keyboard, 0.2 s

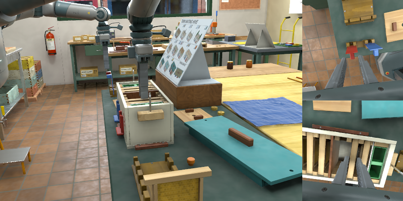R -32 251 911, 0 100 0, 19 0 -98, 22. L -240 249 1474, 1 100 0, 19 0 -98, 36. Base. Camera 393, -1 29 96, 100 3 0

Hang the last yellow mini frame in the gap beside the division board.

R> d3 r32 s14
